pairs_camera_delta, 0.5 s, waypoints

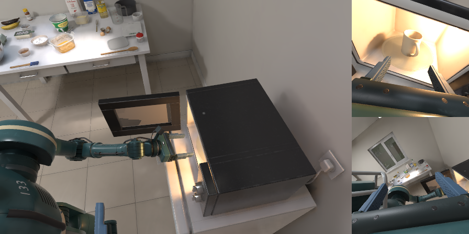R -158 127 265, -21 -72 66, 95 1 32, 110. L 40 116 892, 90 -2 44, 32 72 -61, 86. Camera 1780, -4 -62 -78

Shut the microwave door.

R: position x=+0 y=+0 z=+0 rotation rx=+0.0 ry=+0.0 rz=+0.0 | L: position x=-89 y=-88 z=-69 rotation rx=-7.1 ry=+0.3 rz=+9.5 grip=-62
